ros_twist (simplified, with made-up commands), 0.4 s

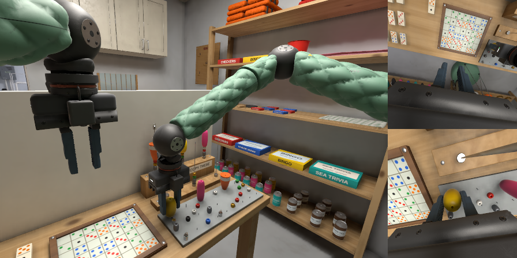R 629 205 40, 0 -1 -100, 5 -100 1, 38. L 568 410 257, 0 0 -100, 5 -100 0, 24. Camera 215 438 401, 77 -58 -25, -60 -80 3

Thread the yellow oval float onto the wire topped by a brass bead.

right_twist: {linear: {x: 0.002, y: 0.000, z: 0.010}, angular: {x: 0.02, y: 0.00, z: 0.00}}
right_gripper: {position: 0.035}
left_twist: {linear: {x: 0.000, y: 0.000, z: 0.000}, angular: {x: 0.00, y: 0.00, z: 0.00}}
left_gripper: {position: 0.024}
